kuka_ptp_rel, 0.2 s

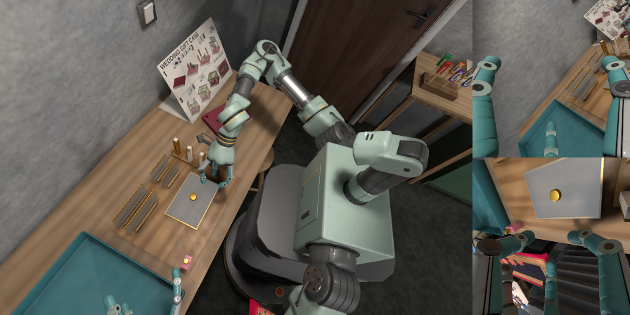R joints 104 39 -96 127 -102 67 33, 397 -31 176, 7 48 -87, -77 -53 -36, 54, tips 0 -35 147, 30 18 147, -30 17 147. L joints 19 46 32 119 -103 87 -142, 458 338 321, 68 -73 -7, -73 -68 -10, 142, tips 0 82 147, 71 -41 147, -71 -41 147. Torso joints 281. Camera 332 302 928, 1 -50 -86, -96 -24 13

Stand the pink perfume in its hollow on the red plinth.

R: PTP_REL {A1 -2.39, A2 -6.28, A3 1.69, A4 -2.25, A5 -3.51, A6 -1.30, A7 13.32}
R: GRIP(53.7)
